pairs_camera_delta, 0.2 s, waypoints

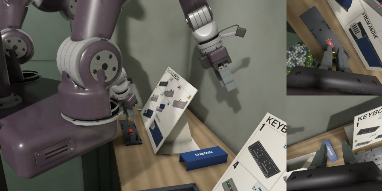R 259 -35 724, 47 84 29, 3 32 -95, 40. L -58 93 1030, 21 77 60, 84 18 -51, 15. Base. Camera 522, 1 -95 -32

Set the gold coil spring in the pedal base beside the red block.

R: position x=+0 y=+0 z=+0 | L: position x=-20 y=-10 z=+47 rotation rx=+0.5 ry=-0.1 rz=+0.0 grip=-15 | base forward=+0 left=+0 turn_left=+0.0
